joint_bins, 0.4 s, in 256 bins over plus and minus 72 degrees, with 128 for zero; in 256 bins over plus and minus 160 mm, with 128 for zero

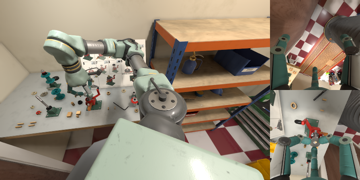R joints 84 59 -66 123 -135 137 92, 405 -299 127, 0 0 -100, -17 99 0, 24, tips 0 -20 132, 18 9 132, -18 8 132. L joints -9 118 29 124 -92 107 -81, 327 355 242, 0 0 -100, 0 -100 0, 142, tips 0 82 147, 71 -41 147, -71 -41 147. Torso joints 317. Base. Head -68 46. Camera 62 -82 503, 25 -64 -72, -93 -37 1

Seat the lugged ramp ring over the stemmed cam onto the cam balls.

125 127 128 125 129 126 127 17 128 128 128 128 128 128 128 129 128 128 128 128 128 128 128 128 255 128 128 128 128 128 128 128 128 128 128 128 128 128 128 128
